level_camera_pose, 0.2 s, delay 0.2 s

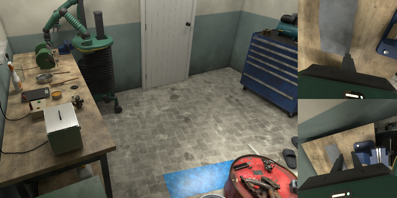R -1140 804 2657, -23 96 -15, 88 27 39, 30. L -1151 946 2425, -3 99 -13, 88 8 47, 0. Base. Camera 1621, 0 55 84, 100 0 0
R215701914477596485588527539030 L212736856497599487588508547000 B500500500

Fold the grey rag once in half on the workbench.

L212743856498599488588507547000
